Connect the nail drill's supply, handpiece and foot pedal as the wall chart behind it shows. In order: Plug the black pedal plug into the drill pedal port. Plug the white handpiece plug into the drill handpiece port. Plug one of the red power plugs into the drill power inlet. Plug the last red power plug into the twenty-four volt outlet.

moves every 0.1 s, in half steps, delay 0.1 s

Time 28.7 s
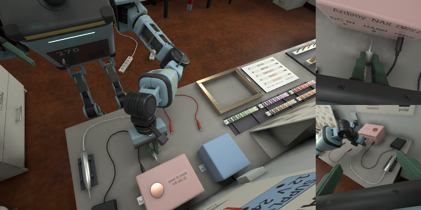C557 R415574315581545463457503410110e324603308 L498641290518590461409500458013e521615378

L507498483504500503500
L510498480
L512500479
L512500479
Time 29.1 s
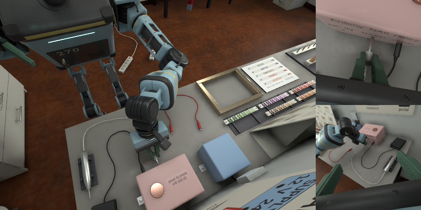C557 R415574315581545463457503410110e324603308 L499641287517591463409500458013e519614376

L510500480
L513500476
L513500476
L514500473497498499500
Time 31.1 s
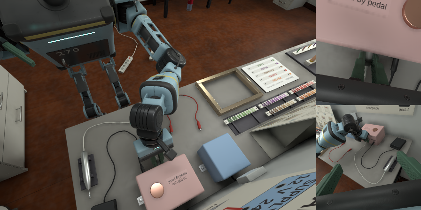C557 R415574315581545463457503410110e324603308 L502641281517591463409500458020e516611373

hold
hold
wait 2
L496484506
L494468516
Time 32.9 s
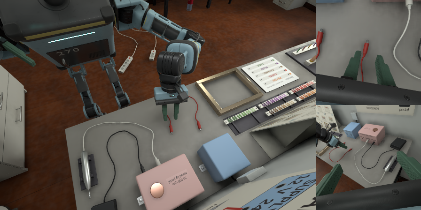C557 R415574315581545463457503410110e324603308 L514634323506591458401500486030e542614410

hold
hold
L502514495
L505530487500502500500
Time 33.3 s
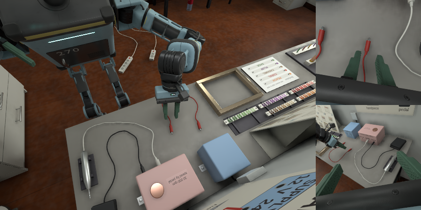C557 R415574315581545463457503410110e324603308 L514634323506591459401500487030e543614411

L507550477
L507560472
L505552478
L502534486
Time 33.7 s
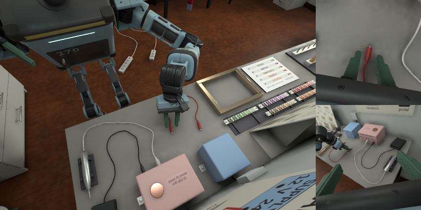C557 R415574315581545463457503410110e324603308 L516645318505591459401500488030e541618410

L501514493
L501504497
hold
L500500500500500500470
hold
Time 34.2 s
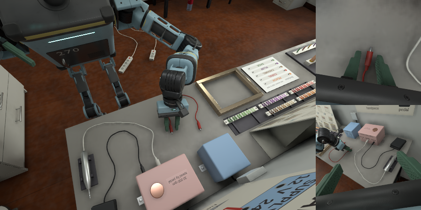C557 R415574315581545463457503410110e324603308 L516648317505591459401500488030e540620410

hold
hold
hold
hold
L498488496
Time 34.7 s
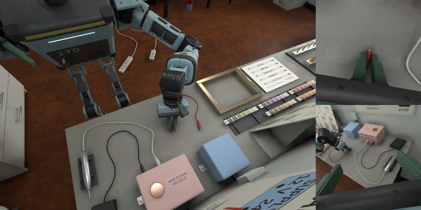C557 R415574315581545463457503410110e324603308 L516648317505591459401500488010e540620410

L497474490500496500500
L494462474500488500500
L489458459500482500500
L484472443499476498500
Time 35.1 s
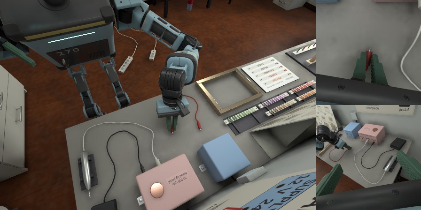C557 R415574315581545463457503410110e324603308 L515643314506591459401500484010e539618406

L482492435499472498500
L483504433499472498500
L489504434500474500500
L497504448500484500500
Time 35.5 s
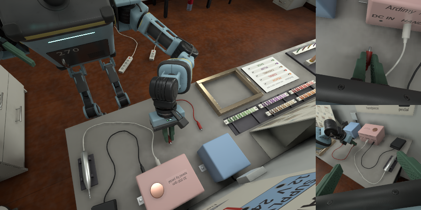C557 R415574315581545463457503410110e324603308 L512640301514591461406500465010e531616391

L506504466499494498500
L507502483
hold
hold
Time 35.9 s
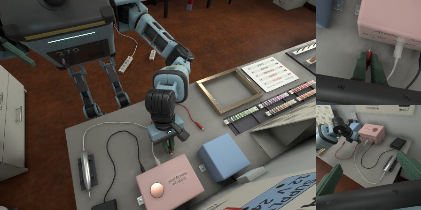C557 R415574315581545463457503410110e324603308 L512641293518591462409500458010e526615384

hold
L505500491
L509500482
L510500480
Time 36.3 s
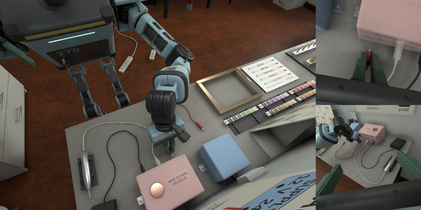C557 R415574315581545463457503410110e324603308 L512641291518591462409500458010e526615384

L508500480
L507498483
L508500485
L508500485498498501500
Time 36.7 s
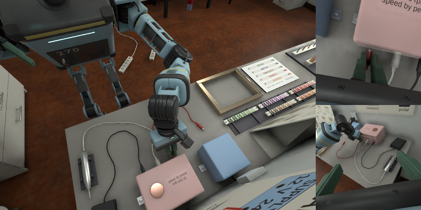C557 R415573315581545463457503410110e324603308 L514641288517591463409501459010e524613381

L509500482
L509500482
L507500488
L503500496
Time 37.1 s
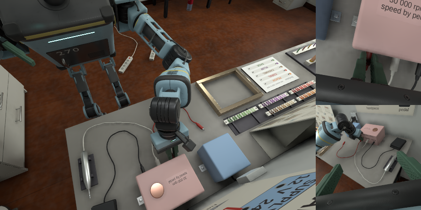C557 R415573316581545463457503410110e324603308 L514641287517592464409500458010e523612379

L501500502
L499500503
L499500503
hold
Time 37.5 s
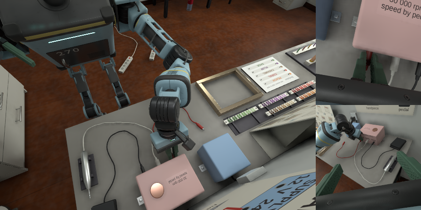C557 R415574315581545463457503410110e324603308 L514641287517591462409500458010e524613380

hold
L499500503500500500520
hold
hold
hold
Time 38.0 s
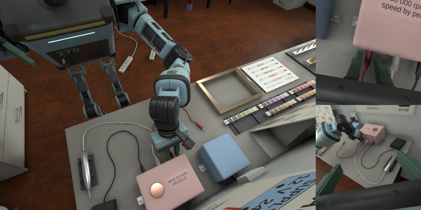C557 R415574315581545463457503410110e324603308 L514641287518591462409500458030e524613381

hold
hold
L496484506
L496468515
L507460532500496500500
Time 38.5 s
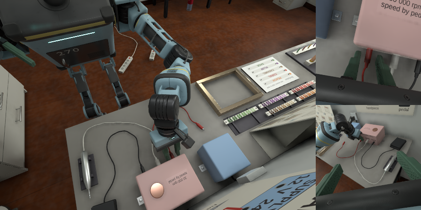C557 R415574315581545463457503410110e324603308 L514638288518591462409500458030e524613381

L521464548500492500500
L540480565500488500500
L559498576502482499500
L568506583502480499500
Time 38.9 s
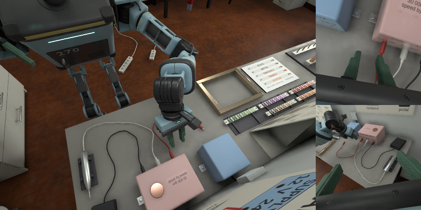C557 R415574315581545463457503410110e324603308 L520633300521590463413500451030e530612387

L569506584500480500500
L569506584500480500500
L567506579500480500500
L549504561500484500500
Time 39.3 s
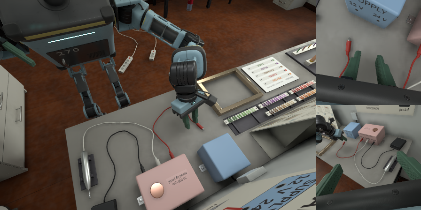C557 R415574315581545463457503410110e324603308 L535634318526590466421500439030e540613404

L532502540500490500500
L516502519
L505502506502498499500
hold
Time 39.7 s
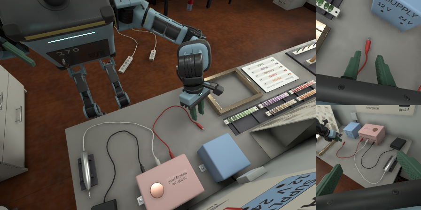C557 R415574315581545463457503410110e324603308 L541635325528590467425500434030e544613414

hold
L506512495
L512528488
L518548482
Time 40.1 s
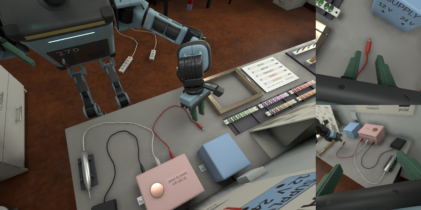C557 R415574315581545463457503410110e324603308 L542636324529590468426500433030e544613413

L521558479
L518550482500502500500
L512532488
L505516496
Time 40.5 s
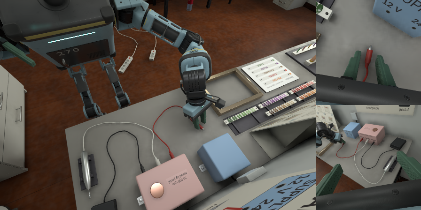C557 R415574315581545463457503410110e324603308 L546647320528591468425500434030e542617412

L502506499
hold
L500498500500500500470
hold
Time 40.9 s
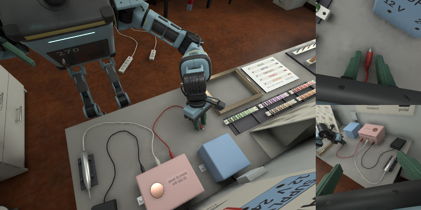C557 R415574315581545463457503410110e324603308 L547648320528590468425500434030e542618412

hold
hold
hold
hold
L498484496498502501500
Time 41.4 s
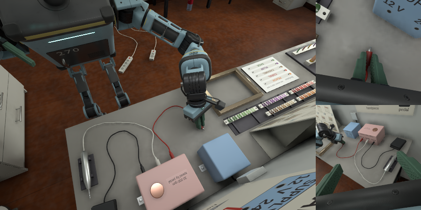C557 R415574315581545463457503410110e324603308 L546648320528590468425500434010e542618412

L495466489498506501500
L489458477500516500500
L478464464500524500500
L473480457500530500500
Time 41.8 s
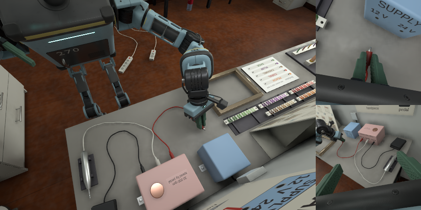C557 R415574315581545463457503410110e324603308 L545641316525590466420500440010e542615410

L475496457500532500500
L486504458500524500500
L498504463498512501500
L501504479
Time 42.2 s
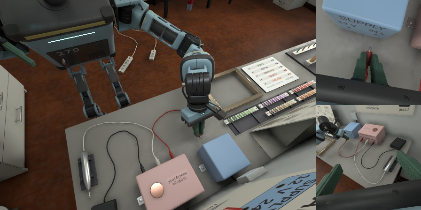C557 R415574315581545463457503410110e324603308 L541640308519591462410500456010e539614403

L501502493
hold
hold
L505500493
L509500482
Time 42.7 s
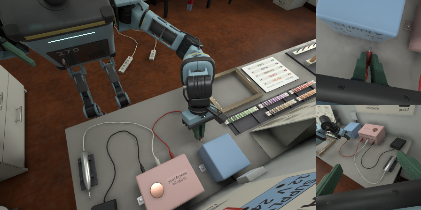C557 R415574315581545463457503410110e324603308 L541641305518590461409500458010e538614401

L510500480
L507500481
L506500484
L508500485
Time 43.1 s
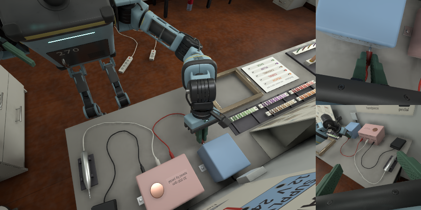C557 R415574315581545463457503410110e324603308 L543641302518590461409500458010e537613398

L510500484
L510500484
L510500484
hold
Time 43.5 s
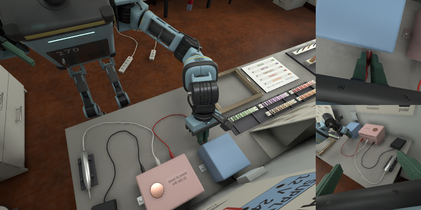C557 R415573316581545463457503410110e324603308 L543641300517591463409500458010e536612395

L504500498
L502500504
L500500504
hold
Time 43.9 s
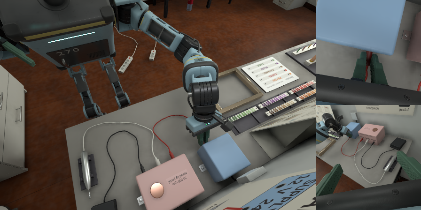C557 R415574315581545463457503410110e324603308 L543641299518591461409500458010e536613396

hold
L499500503500500500520
hold
hold
